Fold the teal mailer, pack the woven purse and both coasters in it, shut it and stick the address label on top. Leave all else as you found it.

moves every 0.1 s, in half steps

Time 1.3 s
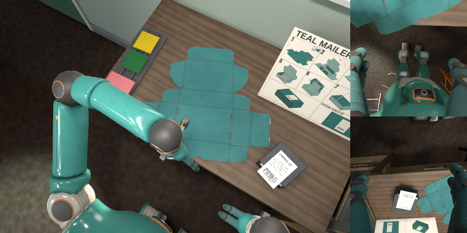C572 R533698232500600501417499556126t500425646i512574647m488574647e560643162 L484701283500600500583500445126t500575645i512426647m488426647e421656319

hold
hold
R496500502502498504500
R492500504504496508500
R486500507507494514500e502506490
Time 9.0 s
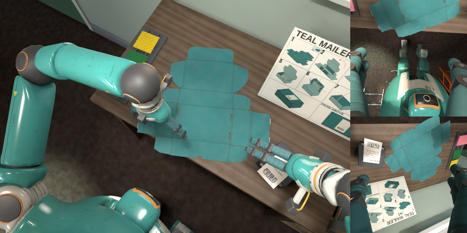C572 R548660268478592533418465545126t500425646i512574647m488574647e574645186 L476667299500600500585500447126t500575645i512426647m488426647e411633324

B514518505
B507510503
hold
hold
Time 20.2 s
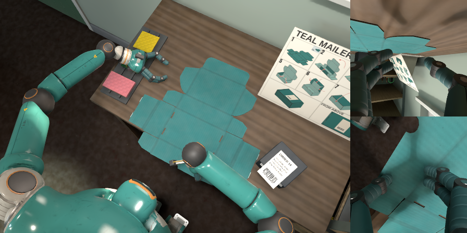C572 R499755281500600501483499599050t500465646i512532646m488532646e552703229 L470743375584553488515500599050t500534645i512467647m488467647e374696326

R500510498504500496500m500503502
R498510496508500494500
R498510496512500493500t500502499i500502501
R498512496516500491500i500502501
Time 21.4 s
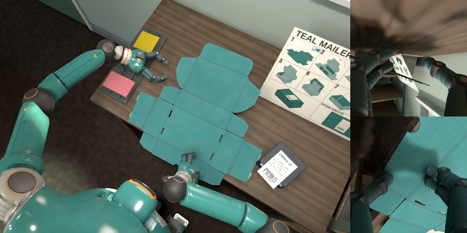C572 R498756279525588540479464591050t500467645i512534647m488534647e551708225 L470743375584553488515500599050t500534645i512467647m488467647e374696326

R500512502510500492500 L530502497498502494500
R502510502506500496500t500500501m500501500 L548504496498502492500
R502510502 L564504495498504488500
R502510504500500500500t500499500i500499500 L570506491498504490500
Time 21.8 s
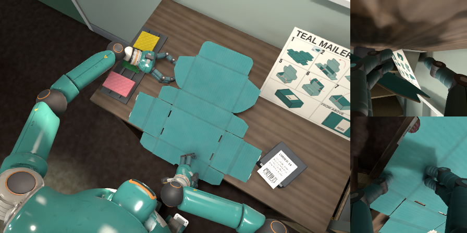C572 R498757279527586544478461589050t500467646i512534647m488534646e550709225 L480743374587547485517500599050t500534645i512467647m488467647e384699326

Rt500499500 L571508487498502492500
L567512481
Rm500501501 L565514477
L565516477500500500500
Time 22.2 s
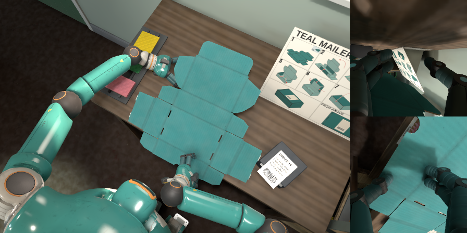C572 R497757279527585544478461589050t500466645i512534646m488533646e550709225 L497746369588544484518500598050t500534645i512467647m488467647e396701325

L563516479
Ri500499501 L539510486
Rm500500501
hold
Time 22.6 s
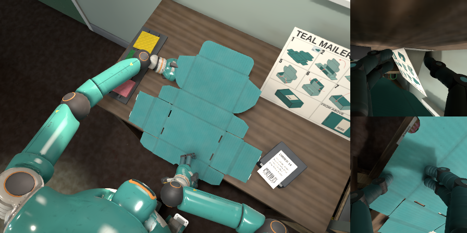C572 R497757280527585544478461589050t500466645i512533647m488533647e550709225 L504747367588544484518500598050t500534645i512467647m488467647e402702324

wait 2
Rt500499500
L500502502
hold
L502502502
hold
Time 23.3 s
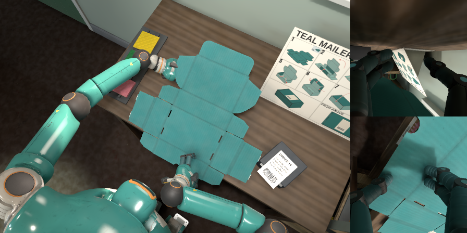C572 R497757280527585545478460589050t500466645i512533647m488533647e550709225 L503747367588544484518500598050t500534645i512467647m488467647e403702324

Rt500499501
hold
R502508502
R502504500496500502500
R502500500
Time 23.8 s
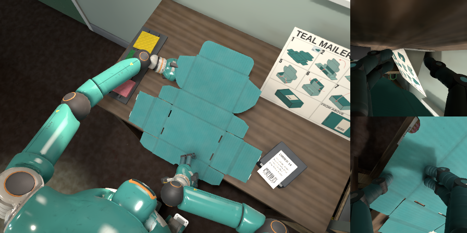C572 R497757279527586544478461590050t500466646i512533647m488533647e550709225 L503748367588544484518500598050t500534645i512467647m488467647e403702324

R500496500496500502500
R498488498496500502500i500500499
R496480494
R498474498498494498500t500500499m500499499
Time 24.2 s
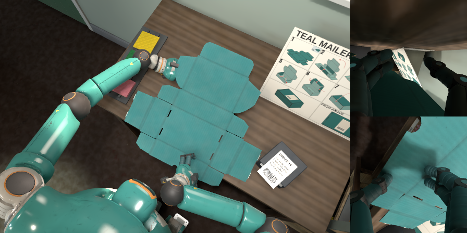C572 R497754279526587542479463590051t500465646i512533646m488534647e551708225 L504747367588544484518500598050t500534645i512467647m488467647e403702324

R500474508498486494500t500501499
R501474524498474488500
R502474538497462480500
R504474548497456476500e508442540
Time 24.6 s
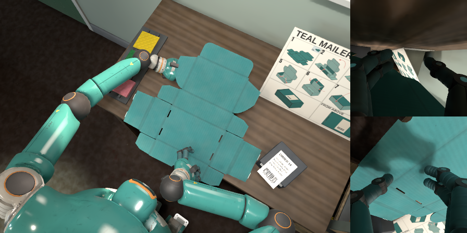C572 R497748284526585545458468585050t500466645i512533646m488532646e552701231 L504747367588544484518500598050t500534645i512467647m488467647e403702324

R506474550497454476500
R508478544501452480500
R507484536505452486500
R507488530512452493500
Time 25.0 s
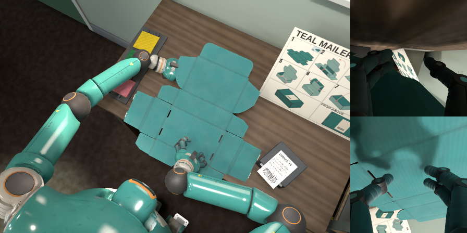C572 R498742295519581556424476560050t500466645i512533646m488533646e555690235 L504748367588544484518500598050t500534645i512467647m488467647e403702324

R509494524518450499500
R509498518520452503500
R507502514518454505500
R507512514514464505500
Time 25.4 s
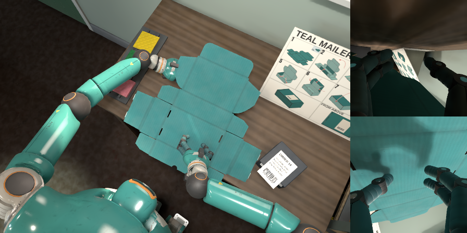C572 R500742299495572569409469527050t500466645i512533646m488533646e564684223 L504747367588544484518500598050t500534645i512467647m488467647e403702324

R507526516508480502500
R505538512504492502500e500512494
R504542510e496520498
R504544506t500498501
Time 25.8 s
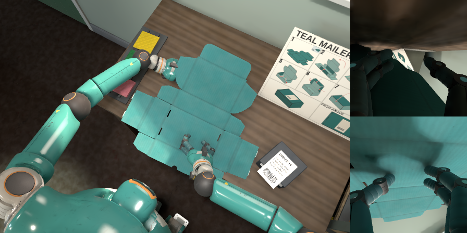C572 R501749302491570571407468520046t500470644i512533646m488533646e565686220 L503748367588544484518500598050t500534645i512467647m488467647e403702324

R502546502
R498542500498500502500t500494502
R498528498t500492502
Rt500490502
Rt500489503
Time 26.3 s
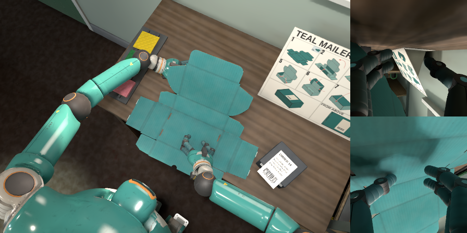C572 R501753303491569571407468519044t500471644i512533646m488533646e564689219 L503748367589543483519500598050t500534645i512467647m488467647e403702324

Rt500488503
R500518498t500487503 L488484500
R500520498t500486503 L464454493502498504500
R500522498t500485503 L459432480502504508500
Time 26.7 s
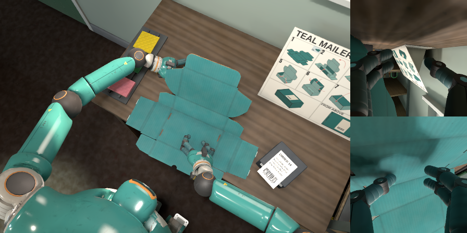C572 R501753302491569572407469519045t500471644i512533646m488533646e564689219 L499741365588545484518499598050t500534645i512467647m488467647e396701325

Rt500484503 L479422465502514508500
R502524498t500484503 L498424452502522508500
Rt500483502 L498432440502526510500
L489446429502526508500
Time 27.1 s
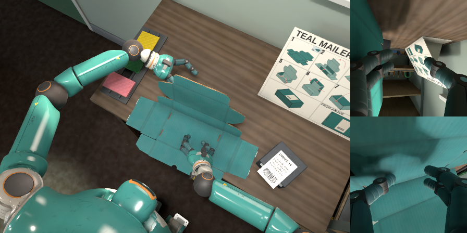C572 R501753302491569572407469518046t500470645i512533646m488533646e564689219 L497727355582550472532500595050t500534645i512467647m488468647e388691330

Rt500481502 L477466421502524506500m500498500
L469484417502518504500m500499500
Rt500480502 L465498418502512502500
L467510427
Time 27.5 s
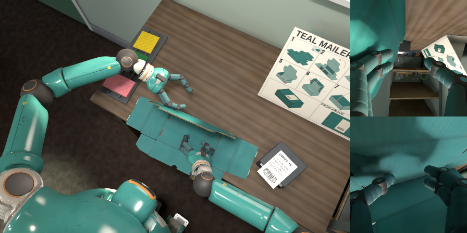C572 R500753302491569572407469518047t500469644i512533646m488533646e564689220 L490723334576553462545499589050t500534645i512467647m488467647e378687330

Rt500480502 L471518439498504500500
Rt500480502 L478520451498502500500
L482520459
Rt500480502 L487516473
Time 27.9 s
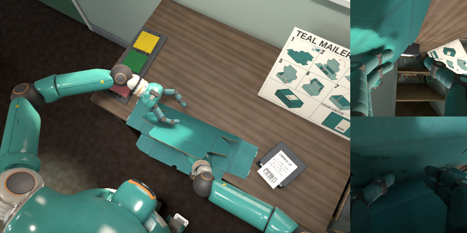C572 R500753303491569572407469518047t500468644i512533646m488533646e564689220 L485727323575553461546500589050t500534645i512468647m488467647e370688328

L496508494
L507494528
Rt500479502 L517476567i500498500
L514470595
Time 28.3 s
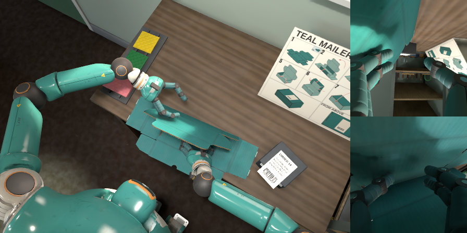C572 R500752303491569572407469518048t500468645i512533646m488533646e564689220 L486725332575553461546500589050t500534645i512467647m488467647e372688328

L502480604
L481492609500496500500
L464500607
L446506598500494500500
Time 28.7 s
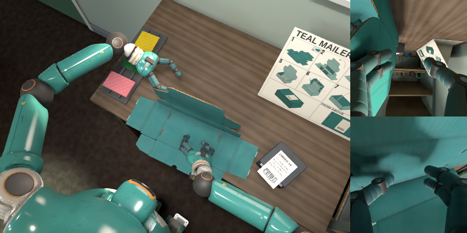C572 R500752303491569572407469518048t500468645i512533646m488533646e564689220 L480723355576553462544500590051t500534645i512466647m488467647e378687330

Rt500479502 L432510587500490500500
R506524498 L424512557504490502500t500509500i500492500m500491500
R506522498 L421512513512492510500t500510500i500491500m500490500
R508514498494502506500 L433510467517492517500m500491500
